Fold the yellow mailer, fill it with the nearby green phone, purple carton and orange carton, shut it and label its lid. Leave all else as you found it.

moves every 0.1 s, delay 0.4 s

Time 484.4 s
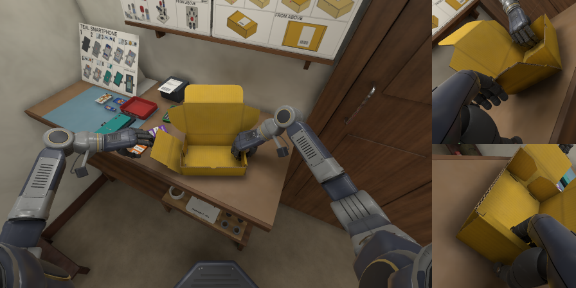C550 R526642351500600507400500500006t515538624i522559624m504559625r487559621l473560609e587610285 L435629349537589528415545472056t515488624i521418626m504418625r488417621l472415609e394610255 E500550

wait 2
L516495499502501494500
L530491500505502488500
L535489500506502487500
L536490500506502487500e516513503
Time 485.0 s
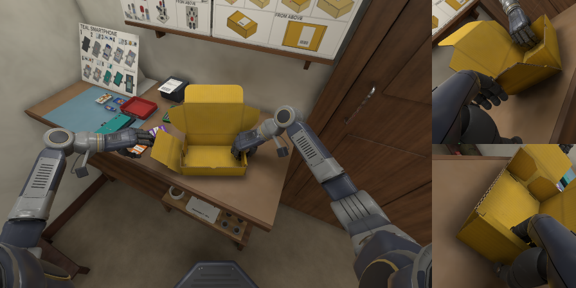C550 R526642351500600507400500500006t515538624i522559624m504559625r487559621l473560609e587610285 L435629349537589528415545472056t515488624i521418626m504418625r488417621l472415609e395610255 E500550

L536494500505502488500e516512503
L535499499504502490500e517512503
L533502499e514509503
L531504498500500500500i501500500e508505503
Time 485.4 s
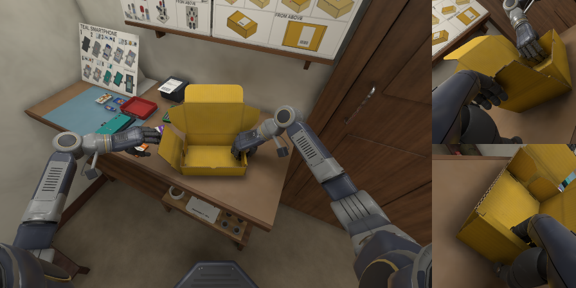C550 R526642351500600507400500500006t515538624i522559624m504559625r487559621l473560609e587610285 L448625349552579532423560477055t515488624i521418626m504418625r488417621l472415609e402617255 E500550

Rt500506498 L528507497498499505500i501499500e503501504
L525511497497499509500i501497500e499498506
Ri499499500 L521512498496499511500i501496500
L516512498495498512500i501497500
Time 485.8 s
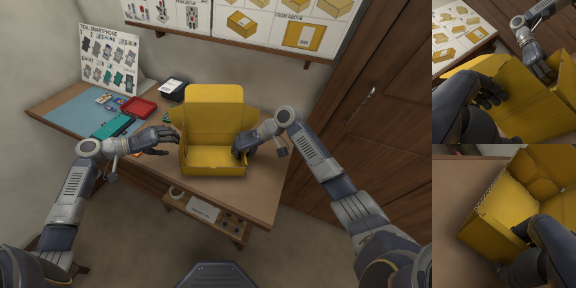C550 R526642351500600507400500500006t515538624i522559624m504559624r487559621l473560609e587610285 L462625350562571534430569482055t515488624i520420625m504418625r488417621l472415609e408621255 E500550

L510511498495498514500
L507509498494498516500t500496500r500504500l500504500
L506506499494498516500t500495500r500505500l500505500
L504504499495498514500m500500501r500505500l500505500e486480521
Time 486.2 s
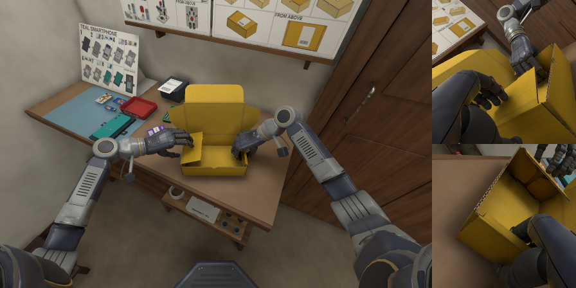C550 R526642351500600507400500500006t514538624i521559624m504559624r487559621l473560609e587610285 L471628349553578532424561478056t515488624i521418625m504418625r488417621l472415609e407620257 E500550

L504503499495498514500t500494499i499504500m500502500r500502500l500501500e488479522
L504504498494498514500t501494499
Rt500507498 L505505498493498515500
L505505499494499515500t501494500i500504500m500503500r500501500l500502500
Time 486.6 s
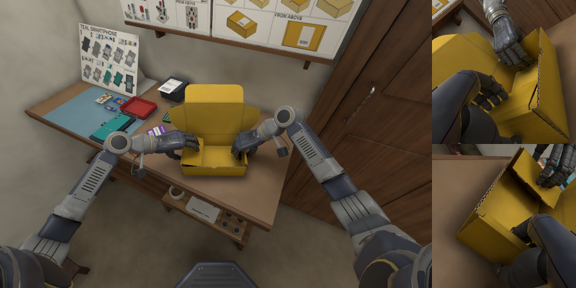C550 R526642351500600507400500500006t514538624i521559624m504559624r487559621l473560609e587610285 L473633349531592525412538470054t515486625i522416625m504417625r488421622l472420609e400612265 E500550

L503505501495502511500t502494500m500503500r500501500
L500506503496506507500t502493500i500503500m500503500l500503500
L498506505497507505500t502491499i500503500m500503500r500501500l500502500
L498506505498507505500t501491499i500504500m500504500r500502500l500502500
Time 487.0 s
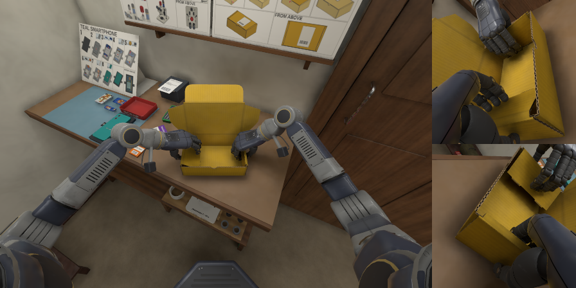C550 R526642351500600507400500500006t514538624i521559624m504559624r487559621l473560609e587610285 L474635348509598517407515465048t514483624i521420625m504419625r487420621l472420609e398604275 E500550

L498506505498508504500t500491498i500505499m500505499l500503500
L498505505497508504500t499490498i500505499m500505499r500503500l500503500
L498504503498507501500t499490498i500506499m500505499r500502500l500503500
L498502500499507498500t499490498i500505499m500505500
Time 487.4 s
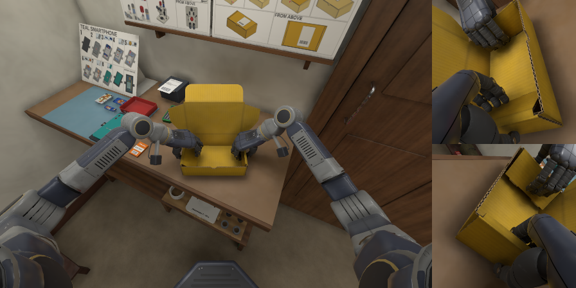C550 R526642351500600507400500500006t514538624i521559624m504559624r487559621l473560609e587610285 L473637350499599512404502473041t515479624i521424625m504421625r487421621l472423609e399599282 E500550

L497501499499506496500t500490498i500505499r500502500l500502500
L497501499499506496500t500490498i500506499m500504500l500502500
L497501499500507496500t500490498i500507499m500505499r500502500l500503500
L498500499500507496500t499490498i500508499m500506499r500502500e501499502
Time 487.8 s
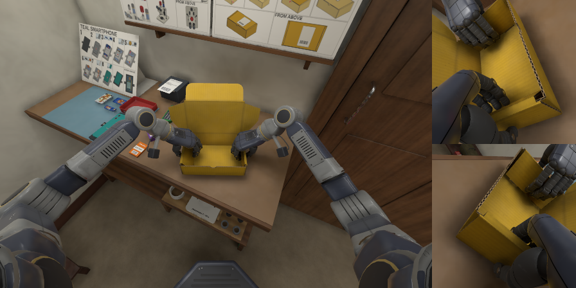C550 R526642351500600507400500500006t514538624i521559624m504559624r487559621l473560609e587610285 L471639352497600509401498484029t515472623i521429625m504427624r488424621l472427609e401598285 E500550

L498500499499506496500t499489497i500508499m500505499r500502500l500503500
L498501500499506497500t499488496i500508498r500502500l500503500
L500502499t499488496i500509498m500504499r500503500l500504500
L501504499500501502500t499488496i500510497m500505499
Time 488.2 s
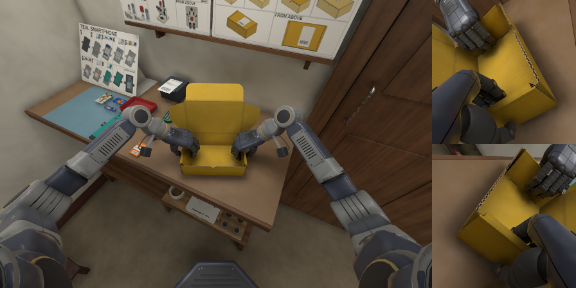C550 R526642351500600507400500500006t514538624i521559624m504559624r487559621l473560609e587610285 L470639352504600508400505494019t515466622i521433624m504431624r488426621l472430609e401598285 E500550

L502506499500500504500t499487495i500510497r500503500
Rt500507498 L502507499500500505500t500486495i499511497r500503499
L502509499500500505500t500484494m500504499r500503499l501501500
L501510499500500505500t500483494i499511497r500503500
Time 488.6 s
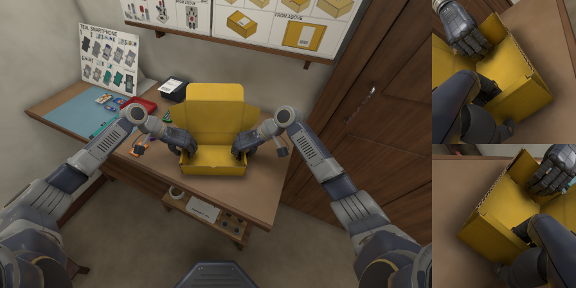C550 R526642351500600507400500500006t514538624i521559624m504559624r487559621l473560609e587610285 L469639352508599507400508501012t515463622i521436624m504435624r488429621l472434609e401598286 E500550

Ri500498500 L501510499t503480492m500504499
Lt503479491i500511497m500505499r500502500
Lt504478491i500512497r500503499l500501500
Rt501508498
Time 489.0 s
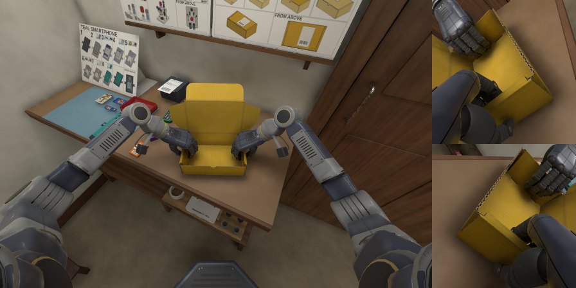C550 R526642352500600507400500500006t514538624i521559624m504559624r487559621l473560609e587610285 L469640352502600507400502501012t515463622i520437624m504436623r488433621l472435609e402597288 E500550

Lt503478490i500512496m500505499r500502500
Lt503477490i500512496m500505499l500501500
Lt503477490i500513496r500502500l500502500
L504506499499500499500t504476488i499513495m501505498r500502500
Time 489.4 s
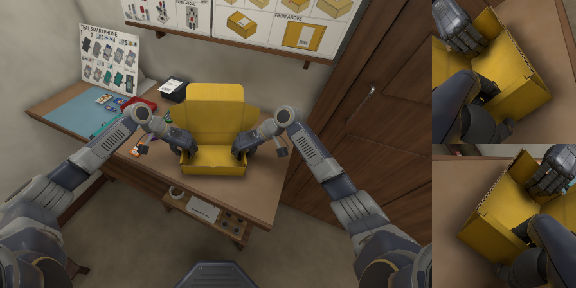C550 R526642352500600507400500500006t514538624i521558625m504559624r487559621l473560609e587610286 L469640352501600508400501501008t515461621i520438624m504437623r488435621l473435609e402597288 E500550

L503504499499501495500t504475487r500502500
L504502500500502492500t504474487i499514494m501506498r500502500
L504500501500501492500t504473486i500515494m500506498r500503499
L504500501500501495500t504473485l500502499
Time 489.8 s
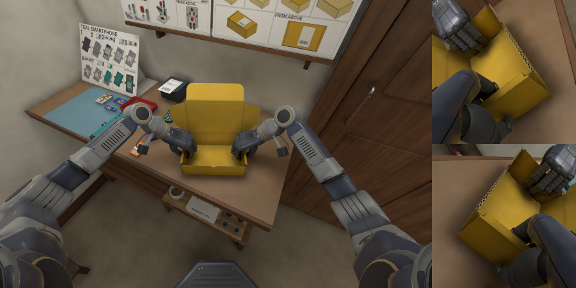C550 R526642352500600507400500500006t514538624i521558625m504559624r487558621l473560609e587610285 L469640352501600508400501501004t515459621i521440624m504439623r488438620l473437609e402597288 E500550

Rm500499500 L505502500500500501500t504472484i499516493r500504499
L505503499500499507500t504472485i499516493m500507497
Rt501509497 L506505499500499509500
L505507499500500507500e502492508
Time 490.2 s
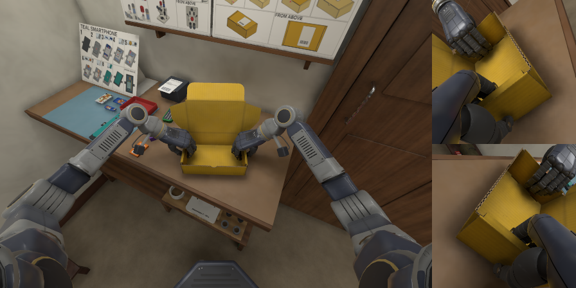C550 R526642352500600507400500500006t514537624i521558625m504558624r487558621l473560609e587610285 L469640353511599507401511503003t516458621i521440624m504439624r487438621l473437609e403599286 E500550

L504507499500500504500
hold
hold
R499500499t501505499
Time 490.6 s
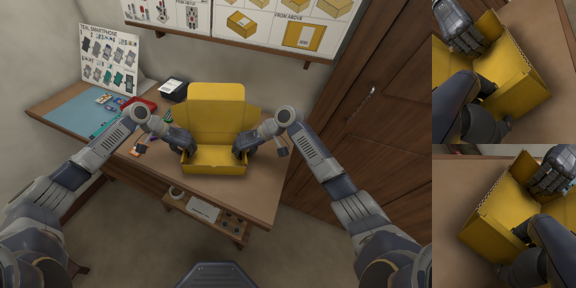C550 R526642352500600507400500500006t514537624i521558625m504558625r487558621l473560609e587610285 L469640353502600507400502502003t516459621i521441624m504440623r487439621l473439609e403596289 E500550

R499498499t500501500i500501500
R499497499t500499500i500502500m500502500r500502500l500502500
R500493499t500498499i500503500m500503500r500503500l500503500
R501476496t500498499i500504500m500504500r500505500l500504500e505490508
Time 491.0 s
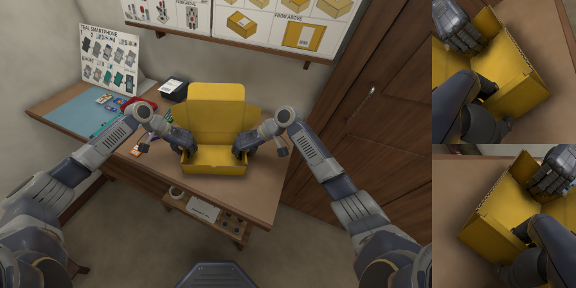C550 R526642352500600507400500500006t514537624i521558625m504558625r487558621l473560609e587610285 L469640353501600507400500503003t516459621i521441624m504440623r487439621l473439608e402595289 E500550

R501460491t501493499i500507500m500507500r500507500l500507500e508485510
R500461488500504501500t502484499i500517500m500516500r500514501l499515500
R497471487500508502500t502474499i500527499m500523500r500520501l499519501
R495483485500512504500t502466497i500527500m500524500r500525501l499520500
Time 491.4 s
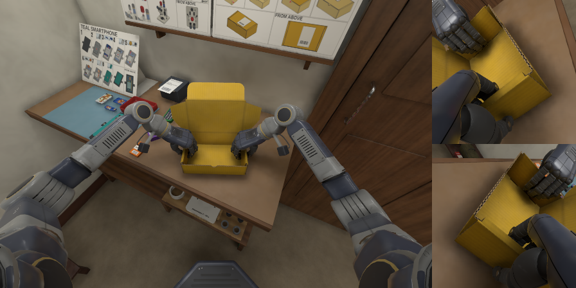C550 R526637351500600507400500500015t513532624i521562625m504562625r487561621l473563609e589608286 L470640353501600507400501503003t516459621i521441624m504440623r487439621l473439608e403595289 E500550

R492491483499515505500t501477499m500519500r500520500l500519497
R491494482499517505500t500491500i500506500r500513499
R490495482499517505500t500502501
R490495483500516506500t499503501
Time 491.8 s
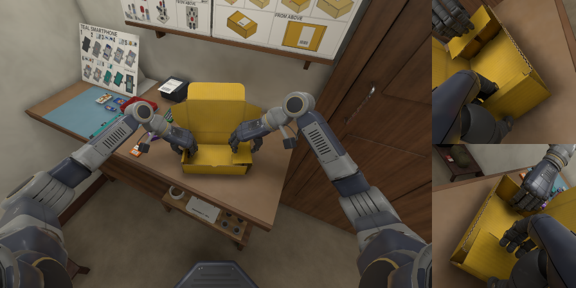C550 R524623345497600508401496511066t515506624i521589625m504585625r487583622l472584610e591608285 L470640353501600507400501502003t516459621i521441624m504440623r487440621l473439608e403595289 E500550

R489495484500516506500r500501500
R487496485500517505500
R484496486500517504500e491509493
R481497487500516503500
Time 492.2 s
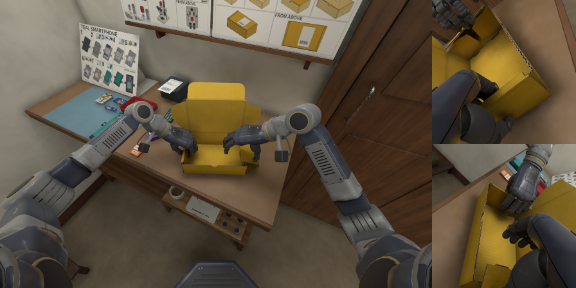C550 R519620338491599509408489536083t515498624i521595625m504595625r487596621l472596607e589615276 L470640353501600507400501502003t516459621i521441624m504440623r487440621l472439608e403595289 E500550

R478499489501516503500
R474500491501517503500
R471501492501517502500
R469502493501517501500
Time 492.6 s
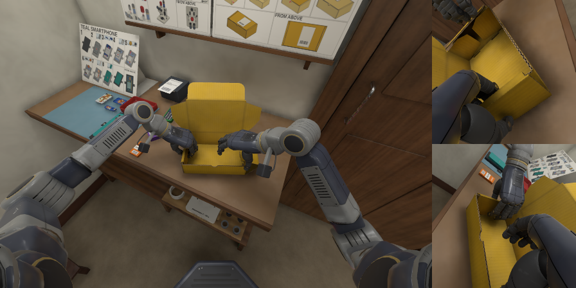C550 R511618332488599511421483559082t515498624i521595625m504595625r487596621l472596607e585621271 L470640353501600507400501502003t516459621i521441624m504440623r487440621l472439608e403595289 E500550

R468502495502518501500
R468503496502518501500
R468503496502517501500
R467502497502517502500
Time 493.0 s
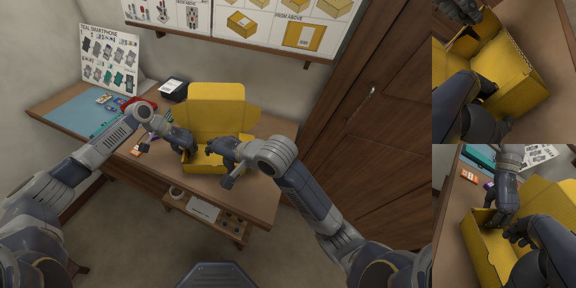C550 R498618328488598516439480577082t515498624i521595625m504596625r487596621l472596607e576623274 L470640353501600507400501502003t516459621i521441624m504440623r487440621l472439608e403595289 E500550

R466503497501517502500e463487525
R467509498501514501500e465488519
R471514499502511501500e470492510
R483510499501506501500
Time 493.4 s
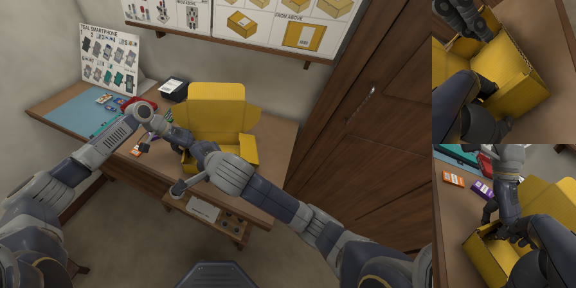C550 R483619327492597521463477590082t515498624i521595625m504596625r487596621l472596607e562621283 L470640353501600507400501502003t516459621i521441624m504440623r487440621l472439608e403595289 E500550

R496504499
hold
hold
hold
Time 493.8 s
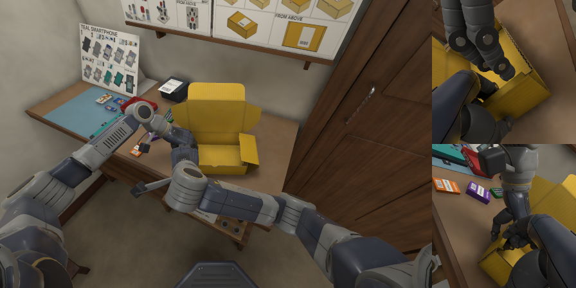C550 R471624326495597524479475594082t515498624i521595625m504596625r487596621l472596607e550618288 L470641353501600507400501503003t516458621i521441624m504440623r487439621l472439608e403596289 E500550

hold
hold
R502500500
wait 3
R513486500499501500500
R525475502498502500500t500497500i500504500m500503500r500503500l500503498
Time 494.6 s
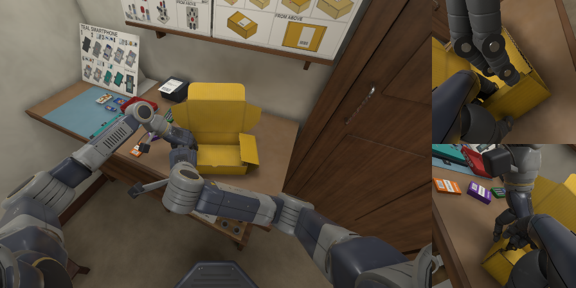C550 R471624326494597524478475594082t515498624i521595625m504596625r487596621l472596607e550618288 L470641353501600507400501502003t516459621i521441624m504440623r487440621l472439608e403596289 E500550

R535483511496503499500t500490499i500511499m500511500r500507500l500508496
R543498520495504499500r500507500
R546504524494505499500r500506500l499507496e525503495
R546504524494505499500r500505500e523501497
R545504524495505499500e520501496
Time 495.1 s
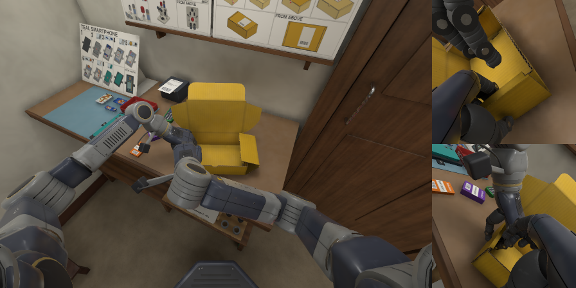C550 R478617327495597522480477595087t515496624i521598625m504597625r487598621l472596606e553617289 L470641353501600507400501502003t516459621i521441624m504440623r487440621l472439608e403596289 E500550

R542504522495505499500e516500497
R526502514e509498500
R509501505499501500500
hold
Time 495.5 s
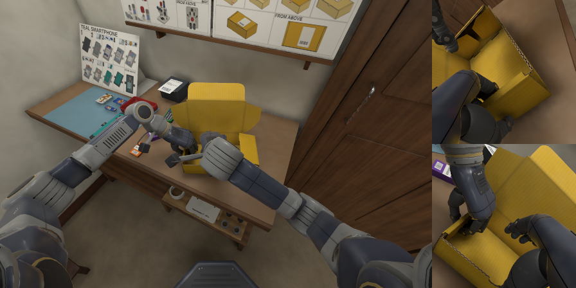C550 R498618338498599513487486598096t515488623i521606624m504606625r487606621l472602604e564619286 L470640353501600507400501502003t516459621i521441624m504440623r487440621l472439608e403595289 E500550

hold
hold
R501500499
Rt500499500i500501500
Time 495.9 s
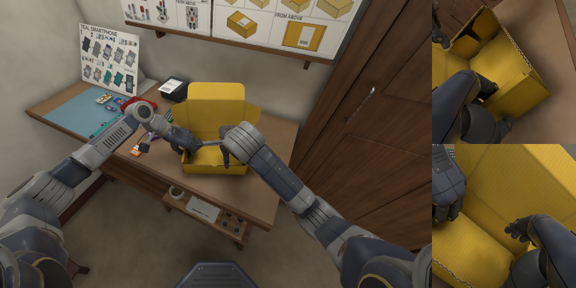C550 R507619343499600509491490599096t515488623i521606624m504606625r487607621l472602604e567619285 L470640353501600507400501502003t516458621i521441624m504440623r487440621l473439608e403595289 E500550

Rt501493498i500508497m500504498r500501499
Rt500485492i500515492m500513493r500508495l499506496
Rt501480487i500519487m500516489r500517489l498515490
Rt499483487i500517486m500515488r500518487l498518486
Rt499490490m500511491r501512491l498518484
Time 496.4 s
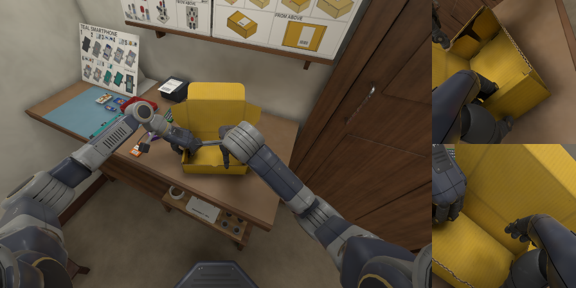C550 R507619343499600510491490599096t515486622i521609623m504607625r487607621l472602604e567619285 L470640353501600507400501502003t516458621i521441624m504440623r487440621l473439608e403595289 E500550

Rt500495494m500508493r500509493
Rr500505496l499506493
hold
R504510502499503500500t500501502i500498502m500500501r500499501l500500499
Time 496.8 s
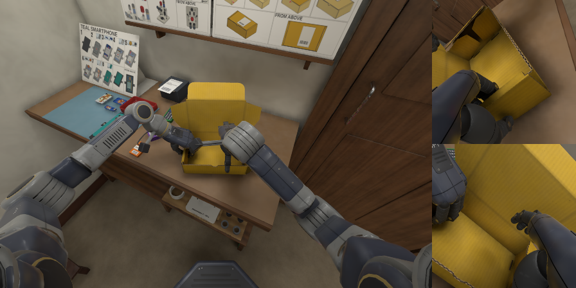C550 R507619343499600510491490599096t515465609i521628609m504626612r487626608l470619591e567619285 L470640353501600507400501502003t516458621i521441624m504440623r487440621l473439608e403595289 E500550

R508525506497509500500t500506504i500495503m500498502l500499501
R514528507496509500500t500502502i500497502m500499501
R519517504499505500500i501500500m500499501l500500501
R523507502t500498499i500502499
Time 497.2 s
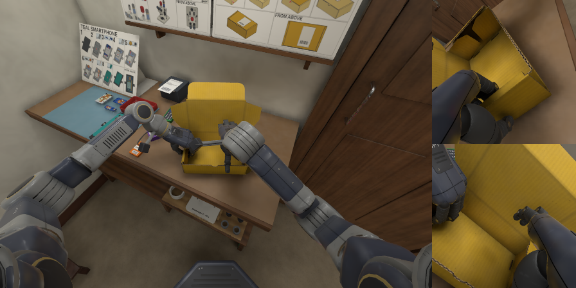C550 R507621343499600509493491599096t515464607i521630608m504630608r487631605l470624584e567620284 L470640353501600507400501502003t516458621i521441624m504440623r487440621l473439608e403595289 E500550

R525503501501501500500
R526502501502501500500
R525502500l500501499
R520501500501500499500e507501492
